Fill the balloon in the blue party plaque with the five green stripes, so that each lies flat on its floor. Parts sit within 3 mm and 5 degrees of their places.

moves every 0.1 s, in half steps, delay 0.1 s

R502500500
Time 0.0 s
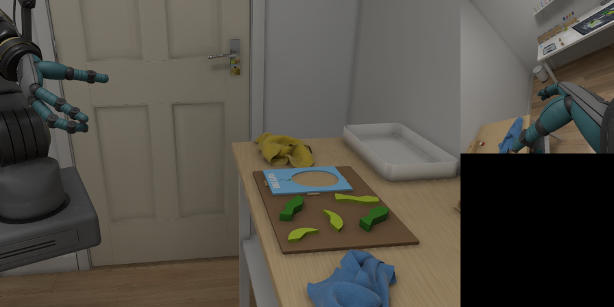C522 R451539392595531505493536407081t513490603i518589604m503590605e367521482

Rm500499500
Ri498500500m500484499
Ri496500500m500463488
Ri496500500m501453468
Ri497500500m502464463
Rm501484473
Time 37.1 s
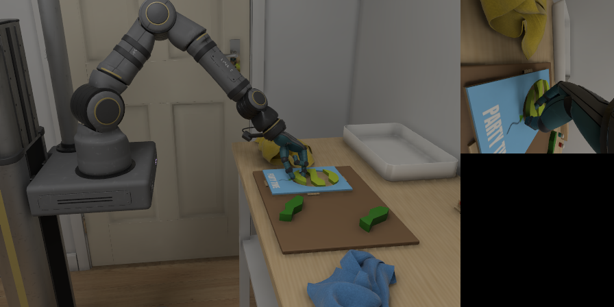C522 R542618497512583446592510537009t512524605i512555606m505537555e455523524

hold
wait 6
Rt501504499i501496499
Rt499500500i500499500
Rt500499500i500501500
Rt500498500i500502500
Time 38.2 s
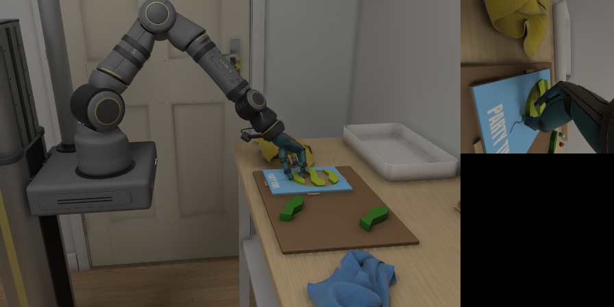C522 R541618497512583446592510537011t512523605i512556606m505537555e455523524

Rt500498500i500502500
Rt500497500i500503500
Rt500496500i500505499m500500502
Rt501497500i500504499m500500504
Ri500502499m500500504
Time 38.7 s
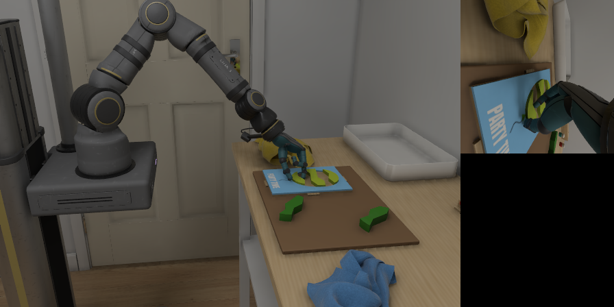C522 R541618497512583446592510537017t512519605i513560606m505537556e455523524

Rm500500504
Ri500499500m500500503
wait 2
R500484498t500494500i500505500m500500501
R500470498t500489500i500511500
R498466492506506498500
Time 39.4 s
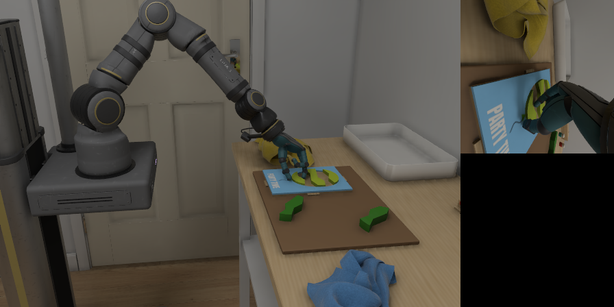C522 R541618497512583446592510537019t513517605i513562605m505537562e455522524

R497472482514512495500i500506500
R492482466525524489500
R489490450537536484500
R485496441547544480500
R483496435553546477500
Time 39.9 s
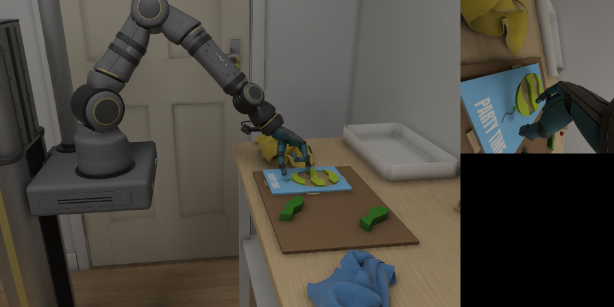C522 R540612493511589456597501526034t513507605i512571605m505537562e452518518

R482496433555546477500
R480496433557546479500
R482496433557546479500
R480498433559544481500
R480498433559542481500
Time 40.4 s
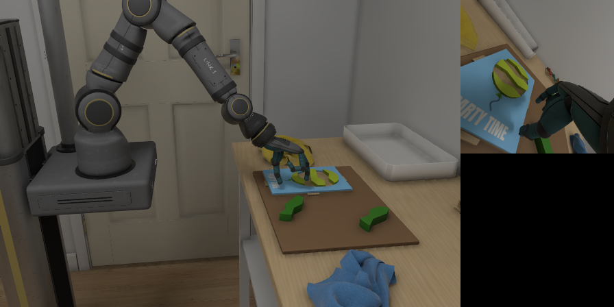C522 R536612480517598490598482487034t513507605i512571605m505537562e451514504

R480500433559542481500e497500438
R480500433561542483500e499504446
R481502435561542485500e501506448
R481502435563540485500e501508446
R481502437561538487500
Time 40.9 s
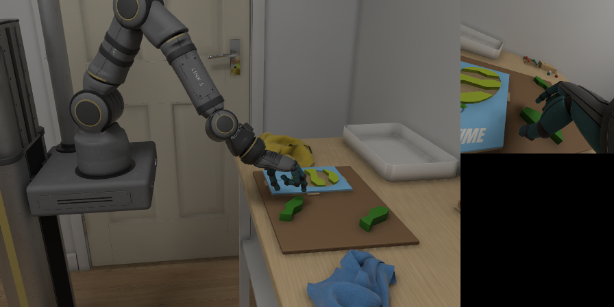C522 R532612467533591525585483450034t513507605i513571605m505537562e450514491

R483502447552532489500
R488502461540524492500
R493502478524514495500
hold
hold
